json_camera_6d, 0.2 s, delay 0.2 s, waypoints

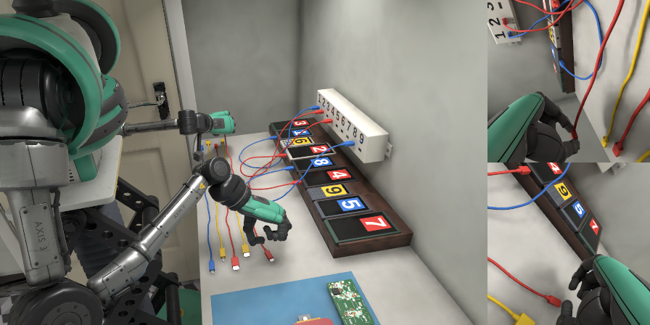R 57 182 712, 11 94 31, 97 -16 15, 7, tips 18 31 106, 18 63 107, 6 43 74, -10 40 66, -21 39 59. L -70 -111 1141, -5 2 100, -99 12 -5, 3, tips 15 -35 125, 15 -61 126, 6 -45 63, -10 -43 56, -22 -42 51. Base. Camera 1418, -6 -85 -52
{"right": {"position": [0.057, 0.182, 0.712], "rotation": [-0.196, -0.286, 0.938, 0.975, -0.163, 0.154], "gripper": 0.007, "thumb": [0.018, 0.031, 0.106], "index": [0.018, 0.063, 0.107], "middle": [0.006, 0.043, 0.074], "ring": [-0.010, 0.040, 0.066], "little": [-0.021, 0.039, 0.059]}, "left": {"position": [-0.070, -0.111, 1.141], "rotation": [0.117, 0.993, -0.012, -0.992, 0.117, -0.047], "gripper": 0.003, "thumb": [0.015, -0.035, 0.125], "index": [0.015, -0.061, 0.126], "middle": [0.006, -0.045, 0.063], "ring": [-0.010, -0.043, 0.056], "little": [-0.022, -0.042, 0.051]}, "base": [0.000, 0.000, 0.000]}

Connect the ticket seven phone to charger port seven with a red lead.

{"right": {"position": [0.054, 0.199, 0.735], "rotation": [-0.356, -0.450, 0.819, 0.932, -0.235, 0.276], "gripper": 0.005, "thumb": [0.018, 0.034, 0.105], "index": [0.019, 0.059, 0.106], "middle": [0.006, 0.043, 0.072], "ring": [-0.010, 0.041, 0.066], "little": [-0.021, 0.039, 0.060]}, "left": {"position": [-0.070, -0.111, 1.141], "rotation": [0.116, 0.993, -0.008, -0.992, 0.115, -0.053], "gripper": 0.000, "thumb": [0.017, -0.047, 0.121], "index": [0.018, -0.047, 0.122], "middle": [0.006, -0.045, 0.063], "ring": [-0.010, -0.043, 0.056], "little": [-0.022, -0.041, 0.051]}, "base": [0.000, 0.001, 0.000]}
